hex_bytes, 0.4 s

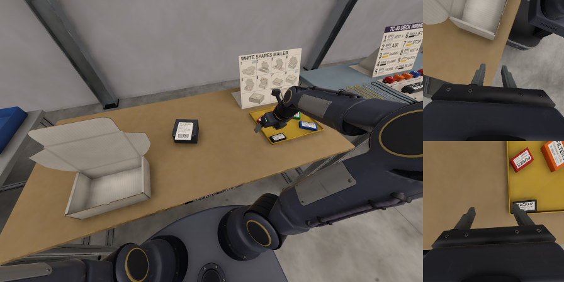R 254 482 454, -11 94 31, 95 1 31, 85. L -577 401 35, 29 94 18, 53 0 -85, 36. Base. Head -18 52. Camera 598, 0 79 62, 100 0 0

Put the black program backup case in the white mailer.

6E8CDD8B680187F7CE3A6800800800800800800ACC800800800800800
